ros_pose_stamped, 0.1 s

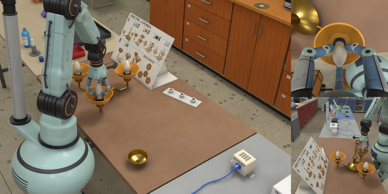R 272 116 139, 0 0 -100, -73 -68 0, 31, tips 0 -23 146, 20 11 146, -20 11 146. Base. Camera -629 -1047 1150, 59 56 -58, 69 -72 0
pose: {position: {x: 0.2722, y: 0.1158, z: 0.1388}, orientation: {x: -0.916, y: 0.400, z: 0.001, w: 0.001}}
gripper: {position: 0.0305}
thumb: {thumb_x: 0.0000, thumb_y: -0.0231, thumb_z: 0.1458}
index: {index_x: 0.0204, index_y: 0.0114, index_z: 0.1461}
middle: {middle_x: -0.0205, middle_y: 0.0112, middle_z: 0.1462}
base: {forward: 0.0000, left: 0.0000, turn_left: 0.000}

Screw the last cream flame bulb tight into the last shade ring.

pose: {position: {x: 0.2723, y: 0.1158, z: 0.1388}, orientation: {x: -0.925, y: 0.380, z: 0.001, w: 0.001}}
gripper: {position: 0.0304}
thumb: {thumb_x: 0.0000, thumb_y: -0.0241, thumb_z: 0.1458}
index: {index_x: 0.0214, index_y: 0.0124, index_z: 0.1461}
middle: {middle_x: -0.0215, middle_y: 0.0112, middle_z: 0.1462}
